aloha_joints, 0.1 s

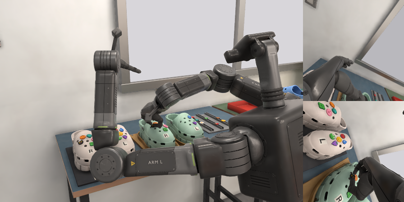R joints 128 -16 -93 80 64 -101 71, 510 149 120, 22 -41 -88, 97 23 13, 6, tips 18 32 107, 18 60 109, 6 45 66, -10 42 59, -22 40 54. L joints 90 47 -14 99 82 -82 76, 565 232 359, 21 -90 -38, -98 -21 -3, 96, tips 15 12 123, 21 -106 124, 4 -106 125, -13 -107 122, -28 -104 102. Torso joints 123. Base. Camera -279 761 509, 76 -58 -27, -61 -79 -3
[1.577, 0.820, -0.251, 1.728, 1.429, -1.426, 1.327, 1.00, 0.015, 0.012, 0.123, 0.021, -0.106, 0.124, 0.004, -0.106, 0.125, -0.013, -0.107, 0.122, -0.028, -0.104, 0.102, 2.232, -0.283, -1.617, 1.388, 1.120, -1.770, 1.231, 0.06, 0.018, 0.032, 0.107, 0.018, 0.060, 0.109, 0.006, 0.045, 0.066, -0.010, 0.042, 0.059, -0.022, 0.040, 0.054, 0.123, 0.000, 0.000, 0.000]

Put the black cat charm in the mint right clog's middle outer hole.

[1.594, 0.818, -0.253, 1.724, 1.430, -1.433, 1.331, 1.00, 0.015, 0.012, 0.123, 0.021, -0.106, 0.124, 0.004, -0.106, 0.125, -0.013, -0.107, 0.122, -0.028, -0.104, 0.102, 2.203, -0.282, -1.572, 1.387, 1.073, -1.812, 1.209, 0.02, 0.018, 0.033, 0.105, 0.019, 0.057, 0.106, 0.006, 0.045, 0.066, -0.010, 0.041, 0.060, -0.021, 0.040, 0.054, 0.120, 0.000, 0.000, 0.000]
